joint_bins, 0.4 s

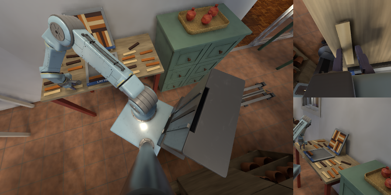R joints 13 59 38 93 -61 53 -10, 613 101 20, 0 0 -100, 67 -75 0, 30. Torso joints 483. Camera -33 135 685, 17 -32 -93, -88 -48 0

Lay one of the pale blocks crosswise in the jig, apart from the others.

128 128 128 128 128 128 128 1 128
